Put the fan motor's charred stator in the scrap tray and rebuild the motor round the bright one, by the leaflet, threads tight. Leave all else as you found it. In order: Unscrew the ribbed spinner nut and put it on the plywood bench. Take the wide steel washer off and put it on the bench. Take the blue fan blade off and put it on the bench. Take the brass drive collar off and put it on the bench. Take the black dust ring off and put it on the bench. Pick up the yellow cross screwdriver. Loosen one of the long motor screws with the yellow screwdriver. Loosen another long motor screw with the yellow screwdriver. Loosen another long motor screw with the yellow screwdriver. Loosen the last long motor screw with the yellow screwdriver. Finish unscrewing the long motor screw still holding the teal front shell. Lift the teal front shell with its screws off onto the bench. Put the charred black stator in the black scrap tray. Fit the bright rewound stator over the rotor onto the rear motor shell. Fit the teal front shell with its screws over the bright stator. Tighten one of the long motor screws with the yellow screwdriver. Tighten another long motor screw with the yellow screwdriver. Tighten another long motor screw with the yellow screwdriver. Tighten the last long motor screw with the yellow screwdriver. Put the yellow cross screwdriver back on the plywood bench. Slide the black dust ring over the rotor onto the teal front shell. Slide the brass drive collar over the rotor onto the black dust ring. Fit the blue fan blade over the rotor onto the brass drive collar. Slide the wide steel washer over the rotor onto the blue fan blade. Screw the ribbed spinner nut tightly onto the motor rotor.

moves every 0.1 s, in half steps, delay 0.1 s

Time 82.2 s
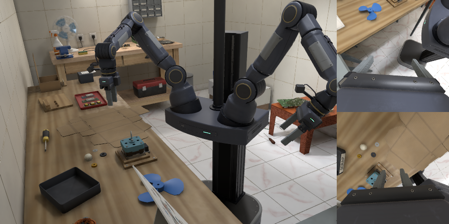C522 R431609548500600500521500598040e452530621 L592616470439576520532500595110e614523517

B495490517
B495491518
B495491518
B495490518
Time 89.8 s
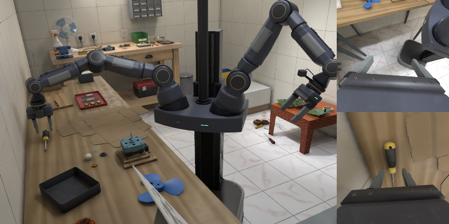C522 R340646562500600500594500535052e404572604 L611616511436577501502500600110e618523562

hold
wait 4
R502498499
hold
R502498499
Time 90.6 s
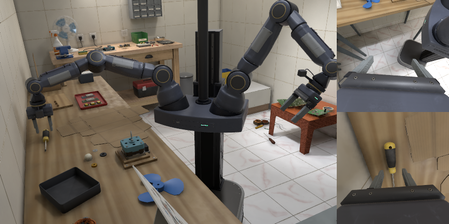C522 R340646561500600500594500535052e404572604 L611616511436576501502500600110e618523562

hold
hold
R499516502
R496534501
R496544501
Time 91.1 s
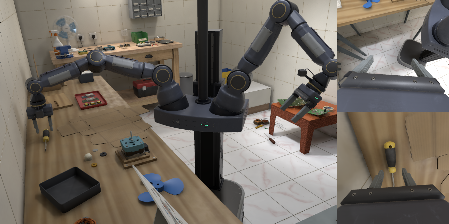C522 R340648561500600500594500535052e404574603 L611616511436576501502500600110e618523562

R498542501
R501534504
R501526502
R502512501
